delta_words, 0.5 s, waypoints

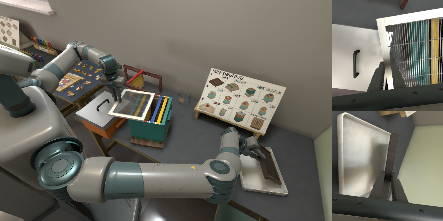R 519 778 424, 79 60 -11, 60 -80 -8, 19. L -297 669 759, 0 100 0, 98 0 -21, 19. Base. Camera 902, 1 71 71, 100 -1 0

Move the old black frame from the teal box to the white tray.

R left 7 down 55 away 1 tipaway 0 close 1 L right 99 near 23 tipaway 0 close 19 B500500500
